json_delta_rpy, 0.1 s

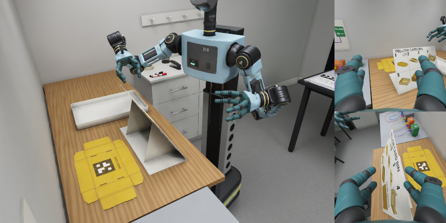R 477 -141 339, 22 74 -64, 90 -40 -16, 59, tips 19 -37 131, 19 38 131, -19 38 131, -19 -38 131. L 413 329 318, 77 -63 -7, -63 -78 5, 112, tips 19 66 131, 19 -66 131, -19 -66 131, -19 66 131. Base. Camera 1106 734 753, -61 -62 -50, -70 72 -4

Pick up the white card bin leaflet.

{"right": {"position": {"x": 10.3, "y": 12.0, "z": -6.4}, "rotation": {"roll": -3.5, "pitch": 1.1, "yaw": 1.7}, "grip": 0.56}}
